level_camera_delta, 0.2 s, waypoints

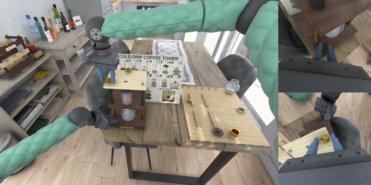R -139 359 501, 0 100 1, -96 0 27, 42. L -136 608 467, 54 70 47, 65 0 -76, 16. Base. Camera 652, 0 66 75, 100 0 0

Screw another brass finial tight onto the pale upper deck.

R500500500500447500500 L500506500499500501500 B500500500
